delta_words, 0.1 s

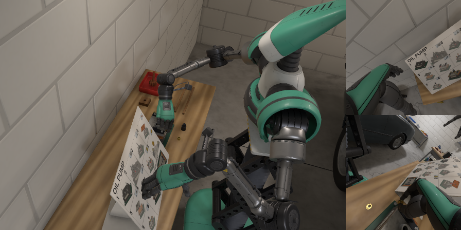R 86 1033 1053, 1 100 -2, 11 -2 -99, 1, tips 15 36 124, 16 58 125, 7 45 62, -10 42 56, -22 41 51. L 68 790 554, 0 100 0, 100 0 -9, 96, tips 15 12 123, 21 -106 124, 4 -106 125, -13 -107 122, -28 -104 102. Base. Camera 1132, 7 67 74, 99 -11 0

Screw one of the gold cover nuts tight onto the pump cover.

R left 21 up 6 away 5 ccw 3 close 1t502516495i503484494m500500500r500500500l500500500 L right 0
